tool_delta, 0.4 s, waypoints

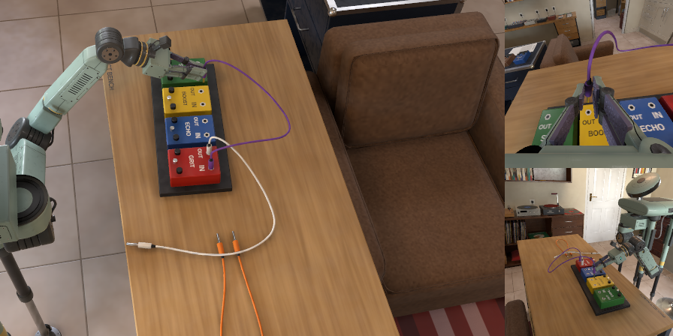R -61 1376 1305, 89 44 13, 8 14 -99, 13. Base. Camera 1540, 5 81 58, 100 -6 0

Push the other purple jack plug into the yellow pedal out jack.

R472490504500503484487 B500500500
